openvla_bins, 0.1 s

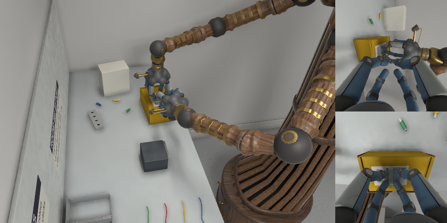R -58 -88 1598, -4 75 66, 46 -57 68, 24, tips 0 -22 179, 22 0 179, 0 21 179, -22 0 179. L -6 -61 1424, -30 -31 90, -72 -55 -42, 27, tips 0 24 179, 24 0 178, 0 -23 179, -24 0 179. Base. Camera 1100, 5 -76 -65

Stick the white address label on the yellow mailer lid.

128 130 129 128 128 128 31 128 128 128 128 128 128 128 128 128 128 128 128 128 128 128 128 128 128 36 128 128 128 128 128 128 128 128 128 128 128 128 128 128 128
